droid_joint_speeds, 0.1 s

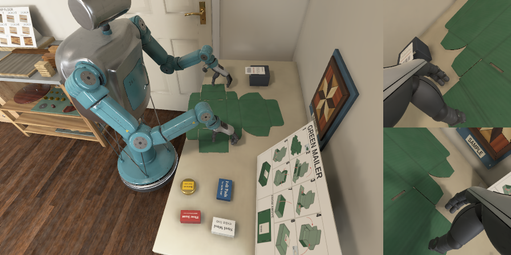R joints 46 12 -29 84 17 -81 18, 602 -143 772, -11 -2 -99, 98 16 -11, 73, tips 15 3 124, 21 91 125, 4 91 125. L joints 27 18 -7 106 11 -90 19, 530 286 773, -11 -2 -99, -98 -17 11, 73, tips 15 -3 125, 21 -91 126, 4 -91 125. Torso joints 240. Base. Camera 665 -751 1561, -22 63 -74, 97 23 -10

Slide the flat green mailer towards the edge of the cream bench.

[0.03, 0.14, -0.29, -0.12, 0.13, 0.23, 0.20, 0.24, 0.000, 0.000, 0.000, 0.000, 0.000, 0.000, 0.000, 0.000, 0.000, -0.08, -0.02, -0.02, -0.10, -0.04, 0.18, 0.00, 0.24, 0.000, 0.000, 0.000, 0.000, 0.000, 0.000, 0.000, 0.000, 0.000, 0.000, 0.000, 0.000, 0.00]
